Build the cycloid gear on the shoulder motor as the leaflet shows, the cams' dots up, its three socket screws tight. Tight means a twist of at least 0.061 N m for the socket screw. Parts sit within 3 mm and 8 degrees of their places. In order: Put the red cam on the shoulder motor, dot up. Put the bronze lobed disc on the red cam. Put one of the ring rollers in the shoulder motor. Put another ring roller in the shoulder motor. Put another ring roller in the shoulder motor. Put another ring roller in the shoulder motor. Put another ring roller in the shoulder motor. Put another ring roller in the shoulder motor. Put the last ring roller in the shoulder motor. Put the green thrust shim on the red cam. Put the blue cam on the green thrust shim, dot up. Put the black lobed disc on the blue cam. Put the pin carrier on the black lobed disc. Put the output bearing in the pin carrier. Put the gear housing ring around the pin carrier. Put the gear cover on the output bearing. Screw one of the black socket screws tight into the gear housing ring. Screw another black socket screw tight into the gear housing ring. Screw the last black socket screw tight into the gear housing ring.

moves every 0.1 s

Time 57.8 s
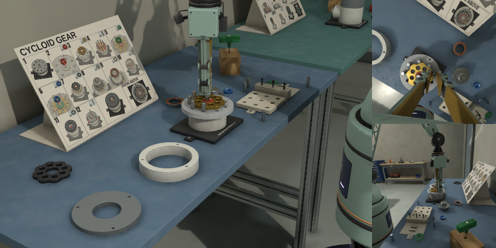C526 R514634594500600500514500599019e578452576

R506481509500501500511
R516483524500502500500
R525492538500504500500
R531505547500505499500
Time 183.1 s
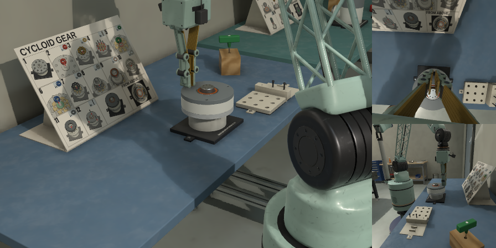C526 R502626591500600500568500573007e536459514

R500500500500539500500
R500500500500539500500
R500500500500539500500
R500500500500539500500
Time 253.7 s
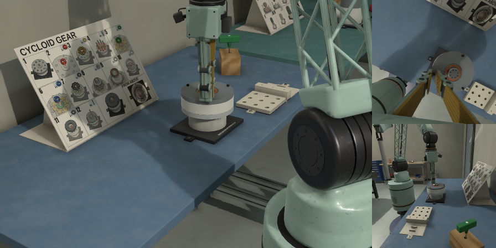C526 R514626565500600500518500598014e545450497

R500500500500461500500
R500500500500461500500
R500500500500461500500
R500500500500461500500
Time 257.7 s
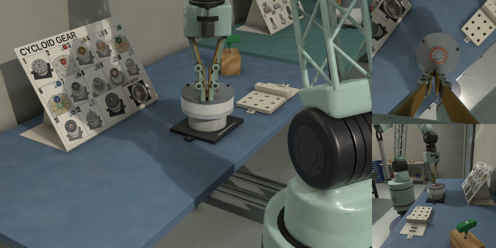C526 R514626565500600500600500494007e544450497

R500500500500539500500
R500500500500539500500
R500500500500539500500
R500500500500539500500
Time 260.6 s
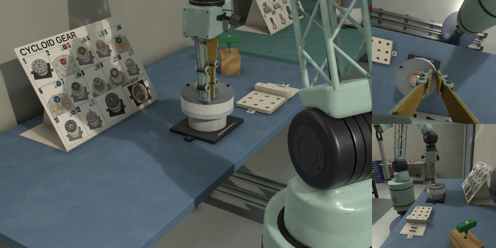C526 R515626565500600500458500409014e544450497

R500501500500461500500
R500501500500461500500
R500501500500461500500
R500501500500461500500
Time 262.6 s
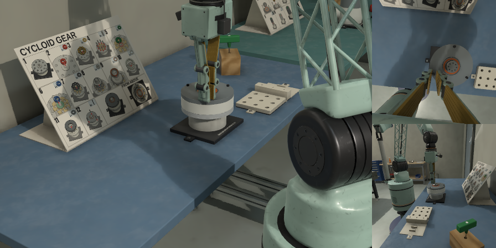C526 R515626565500600500552500586014e545450497

R500500500500461500500
R500500500500461500500
R500500500500462500500
R500500500500462500500
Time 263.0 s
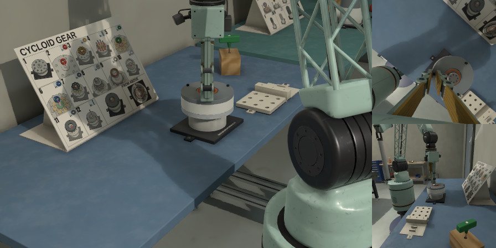C526 R515626565500600500494500600014e545450497

R500500500500461500500
R500500500500461500500
R500500500500461500500
R500500500500461500500
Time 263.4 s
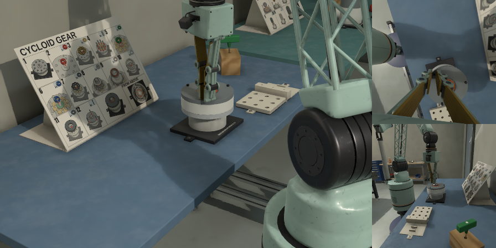C526 R515626565500600500439500579014e545450497

R500500500500461500500
R500500500500461500500
R500500500500461500500
R500500500500461500500
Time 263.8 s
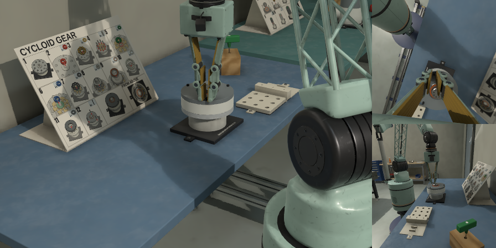C526 R515626565500600500404500530014e544450497

R500500500500461500500
R500500500500462500486
R500500500500473500500
R500500500500489500500
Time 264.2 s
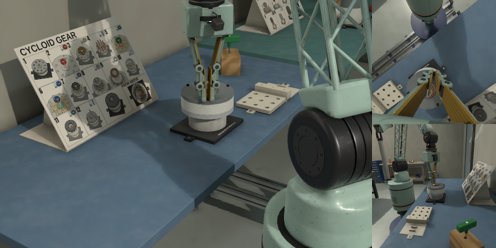C526 R514626565500600500403500477007e544450497

hold
hold
R500500500500513500500
R500500500500529500500
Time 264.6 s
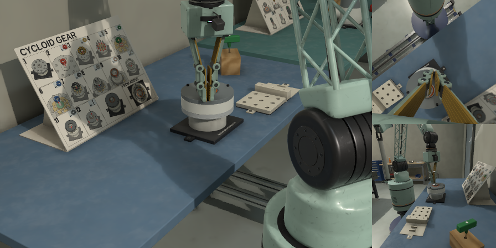C526 R514626565500600500401500483006e544450497

R500500500500537500500
R500500500500539500500
R500500500500539500500
R500500500500539500500
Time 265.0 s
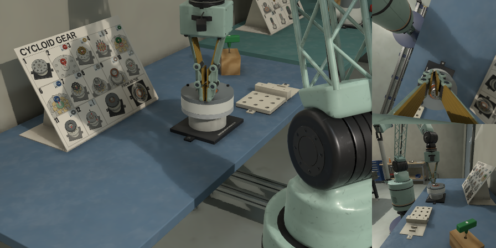C526 R514626565500600500409500541006e544450497

R500500500500539500500
R500500500500539500500
R500500500500539500500
R500500500500539500500
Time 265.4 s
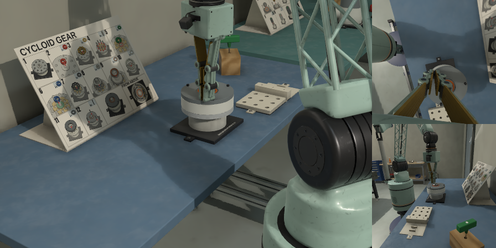C526 R514626565500600500448500586006e544450497

R500500500500539500500
R500500500500539500500
R500500500500539500500
R500500500500539500500
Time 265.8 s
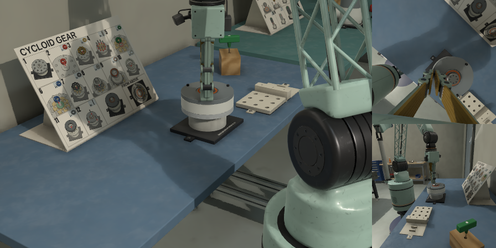C526 R514626565500600500506500600006e544450497

R500500500500539500500
R500500500500539500500
R500500500500539500500
R500500500500539500500
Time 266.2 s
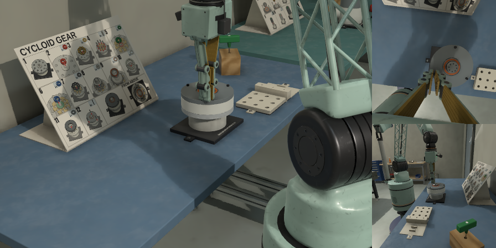C526 R514626565500600500562500578006e545450497

R500500500500539500500
R500500500500539500500
R500500500500539500500
R500500500500539500500
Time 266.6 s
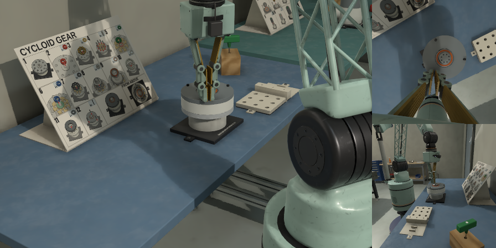C526 R514626565500600500596500529006e544450497

R500500500500539500500
R500500500500538500500
R500500500500539500500
R500500500500539500500
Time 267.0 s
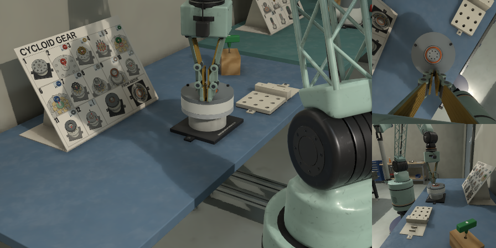C526 R514626565500600500595500470006e544450497

R500500500500539500500
R500500500500539501500
R500500500500539500500
R500500500500539500500
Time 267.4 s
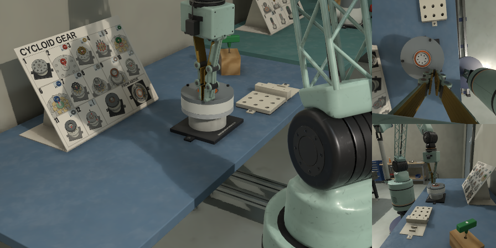C526 R514626565500600500561500421006e544450497

R500500500500539500500
R500500500500539501500
R500500500500539500500
R500500500500539500500
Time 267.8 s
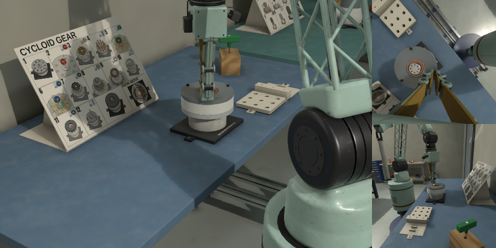C526 R514626565500600500505500400006e544450497

R500500500500539500500
R500500500500539501500
R500500500500539500500
R500500500500539500500
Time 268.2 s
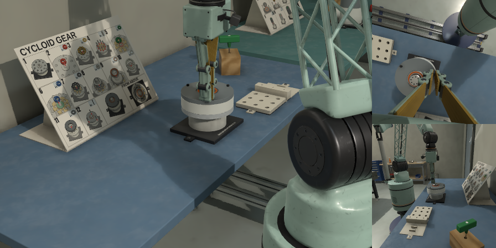C526 R514626565500600500447500415006e544450497

R500500500500538500500
R500500500500529500500
R500500500500514500500
hold
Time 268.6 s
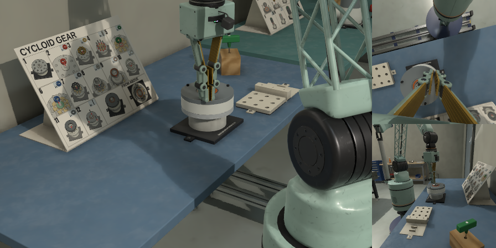C526 R514626565500600500417500444006e544450497

hold
R500500500500500500510
R500500500500500500508
hold
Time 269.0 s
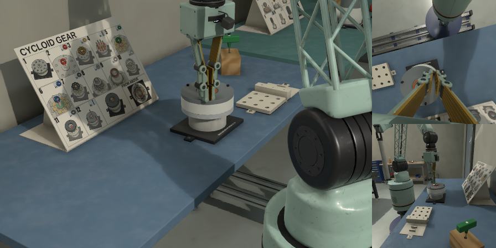C526 R514626565500600500417500444014e545450497

hold
R500501500500497500500
R500501500500483500500
R500501500500468500500
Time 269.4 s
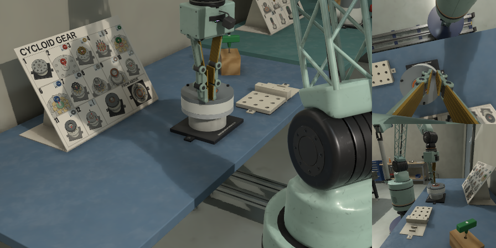C526 R515626565500600500424500435014e545450497

R500501500500462500500
R500501500500461500500
R500501500500460500500
R499501500500461500500
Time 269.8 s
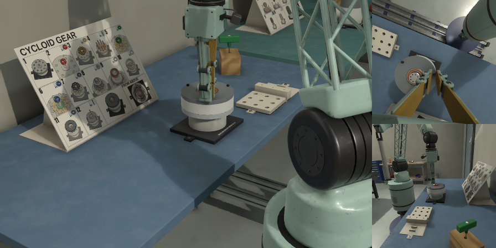C526 R515626565500600500474500404014e545450497

R499501500500461500500
R500501500500461500500
R500501500500461500500
R500501500500461500500
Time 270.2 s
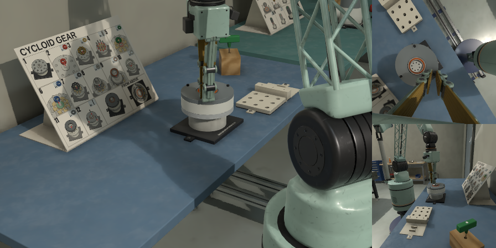C526 R515626565500600500533500405014e545450497

R500501500500460500500
R500501500500461500500
R500501501500461500500
R500501501500461500500
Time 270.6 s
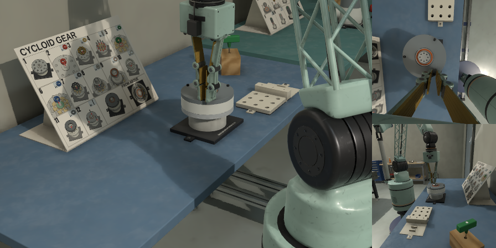C526 R514626565500600500581500441014e544450497

R500501500500461500500
R500501500500461500500
R500500501500461500500
R500500501500461500500
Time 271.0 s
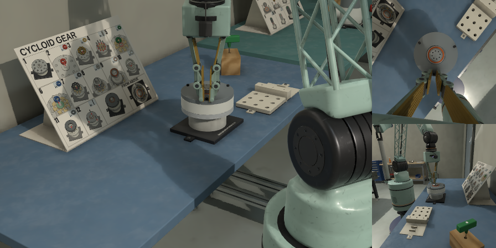C526 R514626565500600500600500498014e544450497

R500501500500461500500
R500501500500461500500
R500501500500461500500
R500500500500461500500
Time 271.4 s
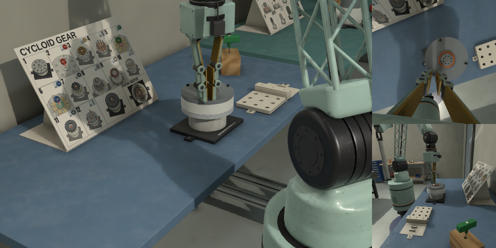C526 R515626565500600500583500555014e545450497

R500500500500461500500
R500500500500461500500
R500500500500461500500
R500500500500461500500
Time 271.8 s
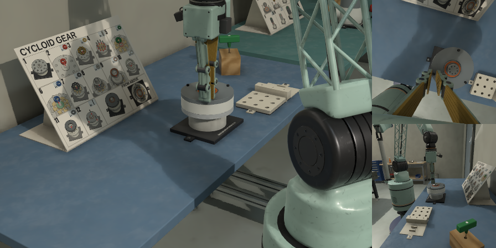C526 R515626565500600500537500593014e545450497

R500500500500461500500
R500500500500461500500
R500500500500461500500
R500500500500461500500
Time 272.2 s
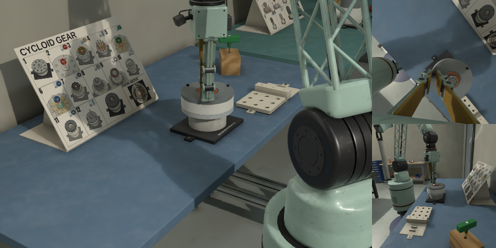C526 R515626565500600500478500597014e545450497

R500500500500461500500
R500500500500461500500
R500500500500461500500
R500500500500461500500
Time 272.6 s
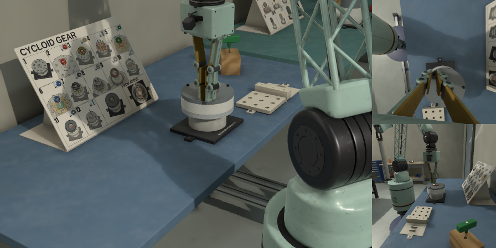C526 R515626565500600500426500567014e544450497

R500500500500461500500
R500500500500461500500
R500500500500462500500
R500500500500462500500
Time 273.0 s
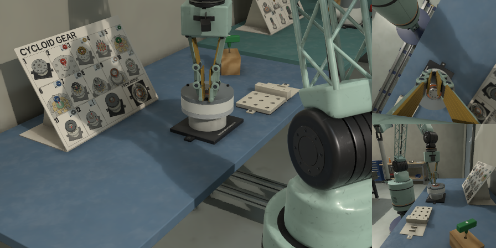C526 R514626565500600500401500514014e544450497

R500500500500462500486
R500500500500474500500
hold
R500500500500499500500
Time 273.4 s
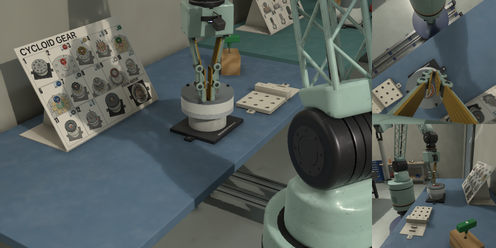C526 R514626565500600500403500476008e544450497

hold
hold
R500500500500501500500
R500500500500514500500
